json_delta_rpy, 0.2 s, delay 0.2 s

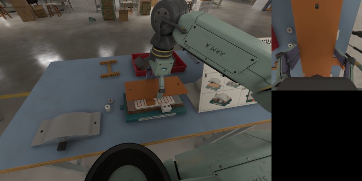R 520 -145 972, 0 1 -100, -100 0 0, 104. Base. Head -10 48. Camera 234 -14 1284, 66 -12 -74, -17 -98 0

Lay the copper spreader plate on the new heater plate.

{"arm": {"position": {"x": -0.2, "y": -0.1, "z": -7.2}, "grip": 0.77}}
